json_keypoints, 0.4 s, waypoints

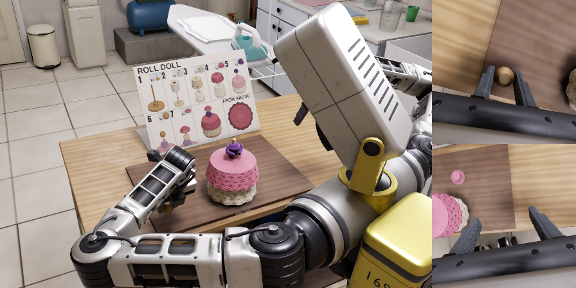R 373 -267 231, 42 -6 -91, -14 -99 1, 82. L 472 158 63, 39 -7 -92, -17 -99 0, 33. Camera -234 597 800, 64 -54 -55, -64 -77 2
{"right": {"points": [322.7, -258.9, 340.1, 380.0, -216.2, 231.1, 365.7, -316.9, 231.6]}, "left": {"points": [425.6, 166.4, 173.4, 467.7, 132.4, 63.1, 476.5, 184.3, 63.1]}}

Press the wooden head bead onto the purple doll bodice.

{"right": {"points": [322.7, -259.1, 340.3, 380.1, -216.4, 231.3, 365.8, -317.1, 231.8]}, "left": {"points": [417.5, 67.6, 292.6, 453.0, 29.8, 182.3, 469.4, 69.2, 182.4]}}
